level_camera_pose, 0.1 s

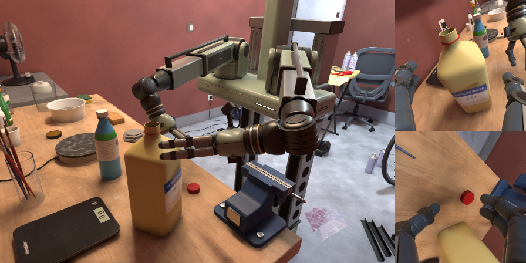R -58 446 737, 44 84 -32, 83 -52 -21, 62, tips 0 -40 145, 12 39 146, -12 38 146. L -24 290 521, -88 32 36, 46 37 81, 126, tips 0 76 145, 12 -74 147, -12 -74 147. Camera 529, 1 43 90, 100 -1 0
R486611434544584468583448479062t500500500i500500500m500500500 L494573380412532536546537581126t500500500i500500500m500500500

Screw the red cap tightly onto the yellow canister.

R491613429533593481594468510062 L496582378411528535540515591126
